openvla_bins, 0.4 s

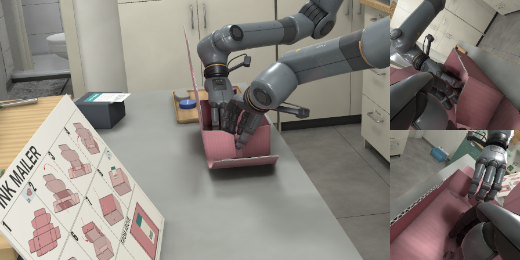R 84 0 1489, 6 94 34, 7 34 -94, 23, tips 17 27 124, 25 66 125, 6 66 125, -14 66 121. L 101 13 1341, -33 79 51, 6 56 -83, 42, tips 17 -17 123, 26 -76 125, 6 -76 124, -15 -76 121. Base. Camera 1321, -7 -94 -35

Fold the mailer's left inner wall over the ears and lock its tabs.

128 128 128 128 128 128 55 128 129 128 128 128 128 128 128 128 128 128 128 139 118 132 160 147 97 111 128 128 128 128 128 128 128 128 128 128 128 128 128 128 128
